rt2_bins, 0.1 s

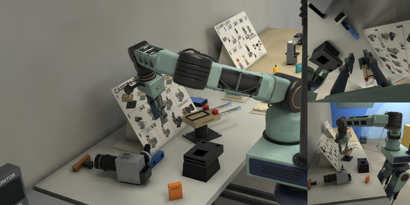R 500 28 185, 2 -29 -96, 94 -32 11, 34. Base. Camera -401 1293 870, 55 -75 -38, -83 -55 -10

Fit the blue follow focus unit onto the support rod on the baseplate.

0 130 147 127 124 133 143 193 128 128 128
